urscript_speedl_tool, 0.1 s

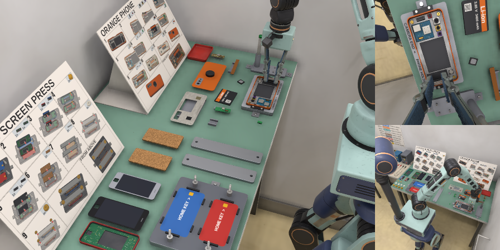R 303 889 1318, 0 100 0, -94 0 34, 21. Base. Camera 933, 1 64 76, 100 -2 0

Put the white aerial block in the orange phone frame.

speedl(in_tool([0.001, -0.002, 0.015, 0.00, 0.00, 0.00]), a=5)
rq_move(224)
set_base([0.000, 0.000, 0.00])
